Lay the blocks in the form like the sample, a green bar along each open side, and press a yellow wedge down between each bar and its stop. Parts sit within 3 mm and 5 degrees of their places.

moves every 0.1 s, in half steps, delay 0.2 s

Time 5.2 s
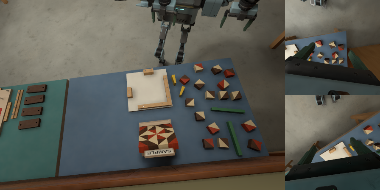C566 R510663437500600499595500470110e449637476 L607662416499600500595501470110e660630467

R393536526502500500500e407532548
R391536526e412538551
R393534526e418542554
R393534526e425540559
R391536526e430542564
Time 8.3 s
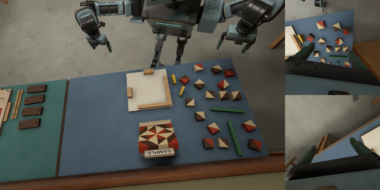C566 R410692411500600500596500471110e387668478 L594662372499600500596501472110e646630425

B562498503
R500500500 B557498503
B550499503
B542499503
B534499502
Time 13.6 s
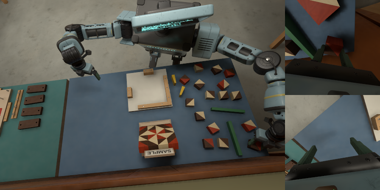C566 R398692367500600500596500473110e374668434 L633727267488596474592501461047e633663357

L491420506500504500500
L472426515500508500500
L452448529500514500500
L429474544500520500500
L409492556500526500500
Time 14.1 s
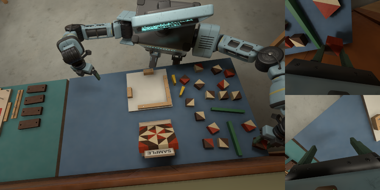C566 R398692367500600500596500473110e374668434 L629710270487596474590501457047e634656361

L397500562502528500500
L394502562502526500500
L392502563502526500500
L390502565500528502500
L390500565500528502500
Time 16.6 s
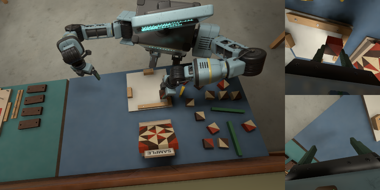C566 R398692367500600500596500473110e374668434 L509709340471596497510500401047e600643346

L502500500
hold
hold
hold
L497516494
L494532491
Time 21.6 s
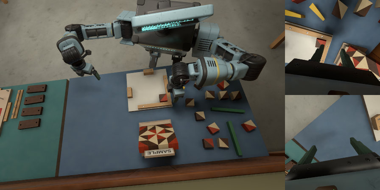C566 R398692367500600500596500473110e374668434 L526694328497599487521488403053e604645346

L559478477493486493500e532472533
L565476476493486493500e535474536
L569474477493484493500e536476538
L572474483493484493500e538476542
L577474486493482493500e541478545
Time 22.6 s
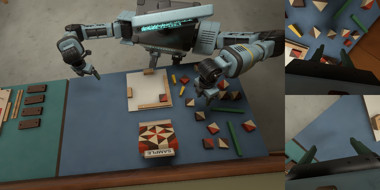C566 R398692367500600500596500473110e374668434 L564681318512596475546472416053e626635368

L581484507498482502500e542506551
L577488512499482504500e542512551
L574494513499484506500e542516549
L570498516501486508500e541522547
L566504518504486509500e539528544
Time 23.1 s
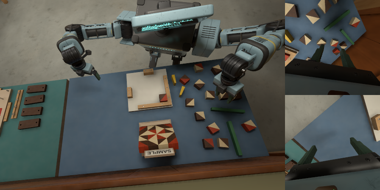C566 R398692367500600500596500473110e374668434 L588677320513596476561473426053e638637382

L561510519504488509500e538534542
L553514521502490512500e536536538
L544520520505492513500e532540533
L536524520505496513500e529546527
L528526517505498513500e526548522
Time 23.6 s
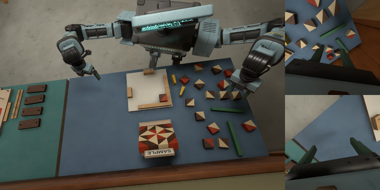C566 R398692367500600500596500473110e374668434 L603681325504598480571483431053e649647392

L519528517507500515500e523550516
L513530514507502515500e518548509
L504532509507504515500e515548503
L496532509507508515500
L487530506505510513500e508550490
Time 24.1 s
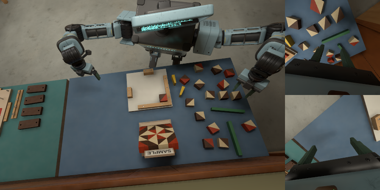C566 R398692367500600500596500473110e374668434 L607688329491598485571495430053e655661396

L479528506505512513500e506548487
L474526503505514513500e500544478
L470522502504516511500e500542476
L465520500504518509500e497536470
L461516499503518508500
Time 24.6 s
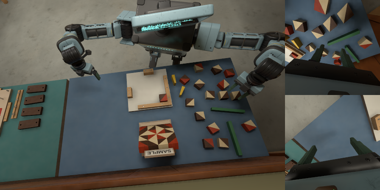C566 R398692367500600500596500473110e374668434 L602695330477597491562508422053e656674392

L457514500503520506500
Re502500500 L457510500503520504500e487522462
L457506500501520504500e487514464
Re502500500 L457502500500522502500e485508464
L458502502500522500500e483506461
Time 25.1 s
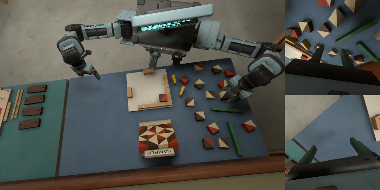C566 R398692367500600500596500473110e374668434 L590699330471596499546513412053e652681382

L457498500500522498500e483500461
L460498501500520498500e481494463
L462494503499520496500e484488466
L466494504497520494500e480488467
L468492504497518494500e480486469
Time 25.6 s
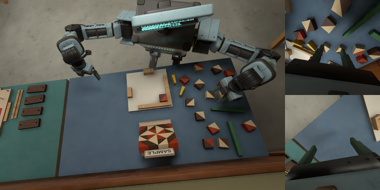C566 R398692367500600500596500473110e374668433 L579699330473596504528512405053e647680372

L470492503497516492500e480482471
Re500498502 L472492503497516492500e481480473
L476492504497516492500e480480477
Re500498502 L480490504496514491500e482478479
L482490503496512491500e485474484
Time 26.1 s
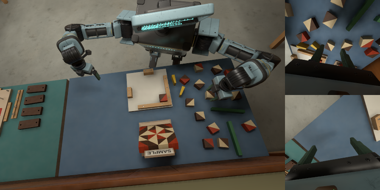C566 R398692367500600500596500473110e374668434 L571697332481598505512508401053e642676364

L485492505498510490500e485478484
L487492505499510492500e485480486
L488492502497510492500e488480490
L490492502497508492500e488478492
L492492501497508492500e488480492
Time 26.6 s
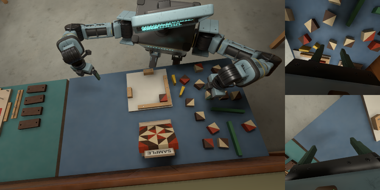C566 R398692367500600500596500473110e374668434 L566694333490599504502504400053e637669360

L494494501497506492500e489478494
L494496503499504494500
L494496503499504494500
L496496501497504494500e493486497
L498496500497504496500
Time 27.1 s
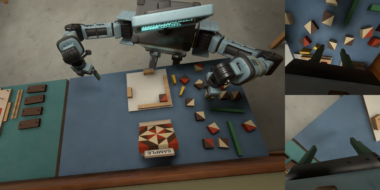C566 R398692367500600500596500473110e374667434 L564692334497600502496501400053e634665358

L500496502500502498500
L500498500
hold
hold
hold
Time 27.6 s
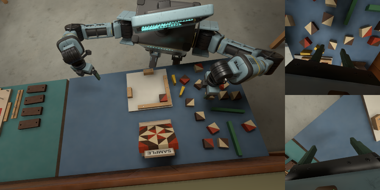C566 R398692367500600500596500473110e374667434 L564691334500600500494500400053e634663358

L494512499500500498508
L487526498
L477548496
L468568494e489512486
L464578494
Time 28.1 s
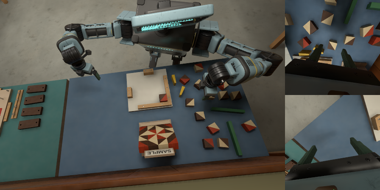C566 R398692367500600500596500473110e374667434 L561697333501600500494500400061e632665356

L464576494
L473562495
L485546497
L494530501
L498514500
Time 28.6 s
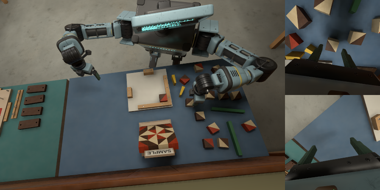C566 R398692367500600500596500473110e374667434 L553715332501600500494500400061e628669352

L500506500
hold
hold
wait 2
L496518501500504500500
L492534501498506498500
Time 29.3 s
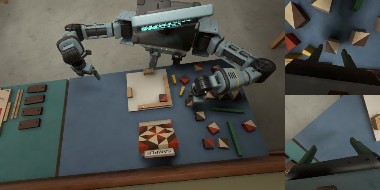C566 R398692367500600500596500473110e374667434 L553717332500600500494500400061e628670352

L492540501
L494536501500504498500
L496524501
L498510500
hold
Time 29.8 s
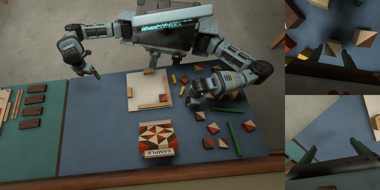C566 R398692367500600500596500473110e374667434 L551726332502600499490499401061e627674350

L500500500
L500500500500500500460
L500500500500500500460
L500500500500500500460
L500500500500500500460
L500500500500500500490
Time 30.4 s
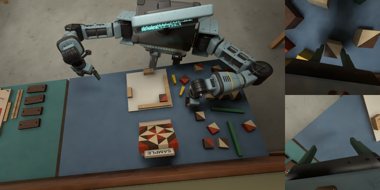C566 R398692367500600500596500473110e374667434 L551726332501600499490499401047e627674350

L500500500500500500490
L500490500500500500490
L500474500e503484504
L498450500e498472502
L494426501
L482424501500496500500
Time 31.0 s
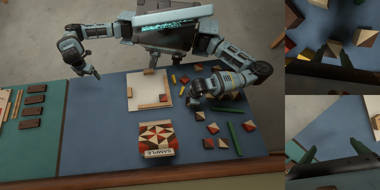C566 R398692367500600500596500473110e374667434 L551722332501600499490499401047e627671350

L464442501500494500500
L440466503500492500500
L416486505500490502500e428474462
L402496508500488502500e415476461
L396500509500488500500e408480462
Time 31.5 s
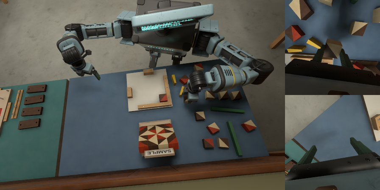C566 R398692367500600500596500473110e374667434 L541708333501600499495499400047e615663344

L394500507500488502500e400482468
L392500508500488502500
L398500507500488502500
L410502506500490502500
L430502505500494502500
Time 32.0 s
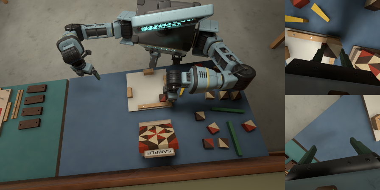C566 R398692367500600500596500473110e374667434 L512708336501600500506500400047e588659336

L454504504
L476504502
L492504499500500500500
hold
L502502500
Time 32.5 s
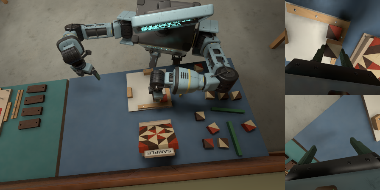C566 R398692367500600500596500473110e374667434 L498708338500600500510500401047e577659335

hold
hold
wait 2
L494516509498502498500e494496501
L488534514498504498500
L492544512
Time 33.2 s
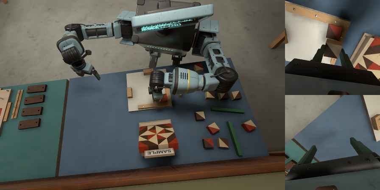C566 R398692367500600500596500473110e374667434 L498709338500600500510500401047e576659335

L498546502
L502538500
L500526500
L502516500
L504508497
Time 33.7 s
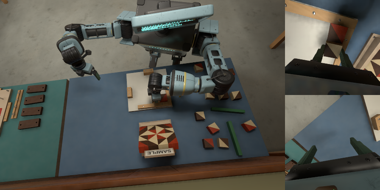C566 R398692367500600500596500473110e374667434 L497720339501600499508499400047e575664334

L505504495
L507504495500500498510
L508502497500500498506
hold
hold
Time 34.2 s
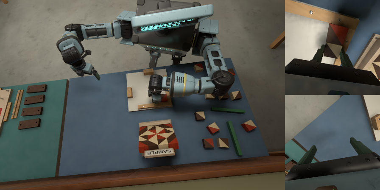C566 R398692367500600500596500473110e374667434 L498722339501600499508499400057e576665334

L498500500
hold
hold
hold
L500484500
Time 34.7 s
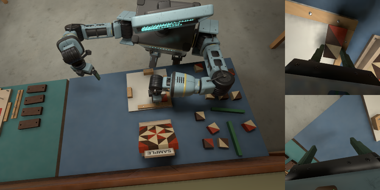C566 R398692367500600500596500473110e374667434 L498722339501600499508499400053e576665334

L502468500
L509462496
L524466489500500500508e525480505
L551480478e552486507
L578494469
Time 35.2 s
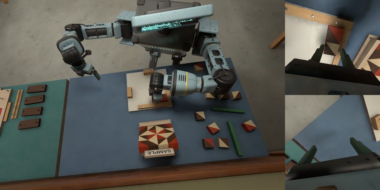C566 R398692367500600500596500473110e374667434 L501715338501600499508499400061e579662335

L603500461
L617500452502500502500
L621500449e609516531
L623502451e603514538
L623500451500502500500e595516543
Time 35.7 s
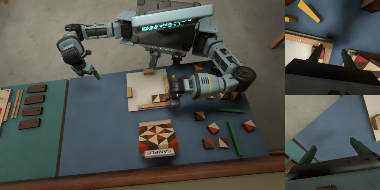C566 R398692367500600500596500473110e374667434 L528714325500600500508500400061e605665339

L619502452e586518545
L608500456e569514542
L593502463e554510537
L566510474
L539514483
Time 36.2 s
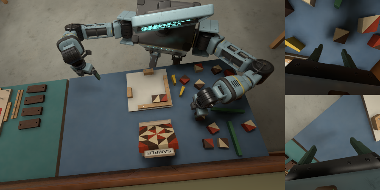C566 R398692367500600500596500473110e374667434 L558714313500600500507500400061e626669351

L517514493
L504510497
L500506500
hold
L500502500
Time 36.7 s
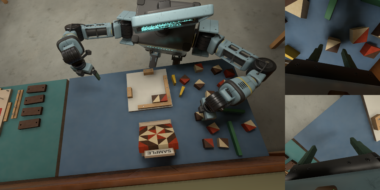C566 R398692367500600500596500473110e374667434 L564717310500600500507500400061e629671352

hold
hold
hold
L498516500500502500500
L498534498500504500500
L498540498500504498500
